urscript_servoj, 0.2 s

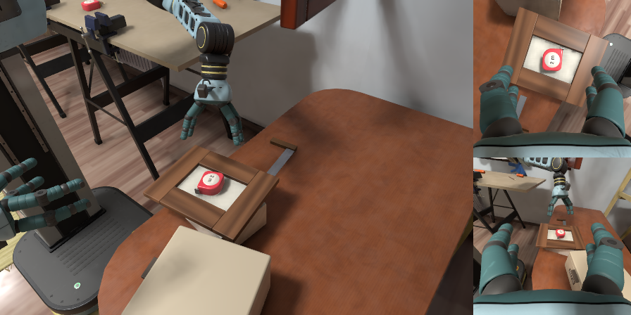R joints 10 25 -12 94 104 -85 4, 421 -73 330, -10 97 -20, 99 13 11, 112, tips 19 -66 131, 19 66 131, -19 66 131, -19 -66 131. L joints 6 59 -22 106 74 -66 46, 438 272 212, 19 -40 -90, -90 -43 0, 112, tips 19 66 131, 19 -66 131, -19 -66 131, -19 66 131. Torso joints 633. Camera 896 -156 697, -50 55 -67, 78 63 -6
servoj([0.1825, 0.4299, -0.2159, 1.6399, 1.8125, -1.4815, 0.0642]) # right
rq_move(0) # right
set_thumb([0.019, -0.066, 0.131]) # right
set_index([0.019, 0.066, 0.131]) # right
set_middle([-0.019, 0.066, 0.131]) # right
set_ring([-0.019, -0.066, 0.131]) # right
servoj([0.1051, 1.0376, -0.3925, 1.8557, 1.2913, -1.1447, 0.8086]) # left
rq_move(0) # left
set_thumb([0.019, 0.066, 0.131]) # left
set_index([0.019, -0.066, 0.131]) # left
set_middle([-0.019, -0.066, 0.131]) # left
set_ring([-0.019, 0.066, 0.131]) # left
set_torso([0.633])

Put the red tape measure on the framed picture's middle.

servoj([0.1004, 1.0473, -0.3841, 1.8567, 1.3061, -1.1482, 0.8022]) # left
set_index([0.019, -0.067, 0.131]) # left
set_middle([-0.019, -0.066, 0.132]) # left
